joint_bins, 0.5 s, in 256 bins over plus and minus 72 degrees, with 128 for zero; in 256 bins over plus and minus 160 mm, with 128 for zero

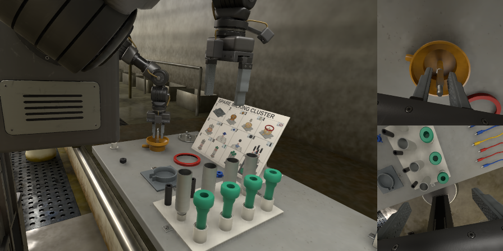R joints 141 13 -119 130 -46 29 -154, 373 -102 380, 0 0 -100, 0 -100 0, 110. L joints 89 63 -122 92 -57 -2 4, 447 516 63, 0 0 -100, 91 -41 0, 28. Torso joints 820. Base. Camera 63 -543 460, 44 85 -29, 89 -44 7

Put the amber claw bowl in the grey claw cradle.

128 128 128 128 128 128 128 255 128 128 128 128 128 128 128 8 128 128 128 128
